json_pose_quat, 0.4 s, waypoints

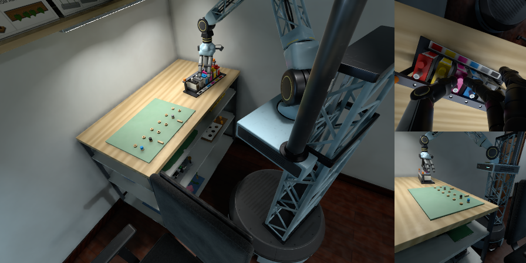R 763 -109 928, -4 5 -100, -56 82 7, 11, tips 0 -18 175, 30 95 177, 0 16 178, -30 96 176. Base. Camera -237 684 1606, 60 -38 -70, -61 -79 -9
{"arm": {"position": [0.763, -0.109, 0.928], "rotation": [0.010, 0.296, -0.955, -0.032], "gripper": 0.011, "thumb": [0.000, -0.018, 0.175], "index": [0.030, 0.095, 0.177], "middle": [0.000, 0.016, 0.178], "ring": [-0.030, 0.096, 0.176]}, "base": [0.000, 0.000, 0.000]}

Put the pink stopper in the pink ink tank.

{"arm": {"position": [0.764, -0.109, 0.927], "gripper": 0.014, "thumb": [0.000, -0.019, 0.175], "index": [0.030, 0.094, 0.177], "middle": [0.000, 0.018, 0.178]}}
